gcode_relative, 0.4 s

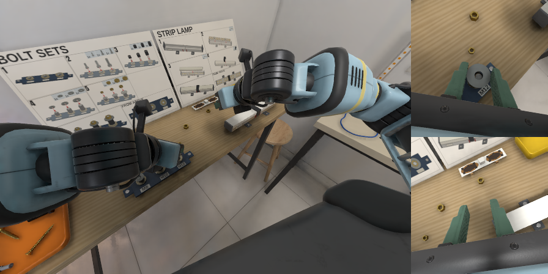R 566 -213 917, 71 6 -70, 8 -100 -1, 33. L 482 -23 869, 54 -40 -74, -59 -81 1, 35. Base. Head -20 48. Camera 226 -27 1178, 63 -23 -74, -34 -94 0

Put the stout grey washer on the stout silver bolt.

T2 G91 G1 X0.4 Y-1.1 Z-7.6 A0.1 B0.2 C0.0 S32.5
